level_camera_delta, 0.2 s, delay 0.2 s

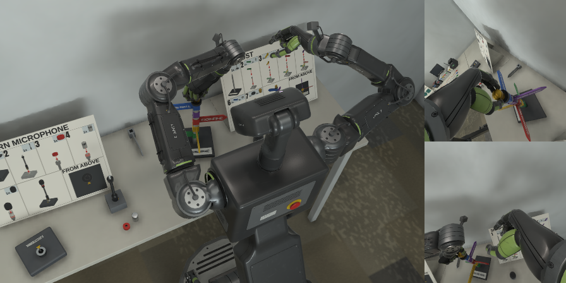R 246 1092 1093, -77 64 -1, -2 0 100, 26, tips 15 18 124, 15 76 126, 6 43 74, -10 40 66, -21 39 60. L 10 1287 1051, 0 100 0, 96 0 28, 24, tips 16 -27 124, 23 -66 126, 6 -65 126, -10 -40 66, -22 -39 59. Base. Camera 1590, 4 83 56, 100 -5 0

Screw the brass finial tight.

R500500500500500500499t500500500i500500500m500500500r500500500l500500500 L500500500500507500483t500491498i500505499m500506498r500499498l501500497 B500500500
